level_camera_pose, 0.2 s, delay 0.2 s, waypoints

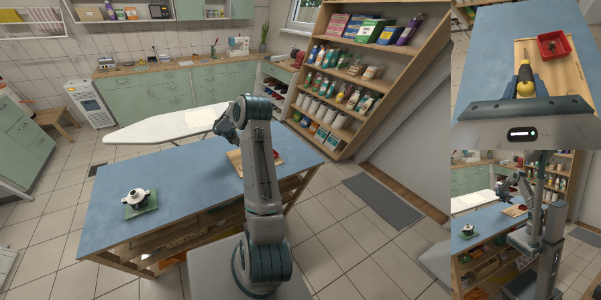R 116 615 701, 65 71 28, 38 1 -92, 32. Base. Head -18 44. Camera 708, 0 70 72, 100 0 0
R529654425565571528538501408032 B500500500 E500500

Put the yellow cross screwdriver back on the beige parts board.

R526659424564571527538501407026
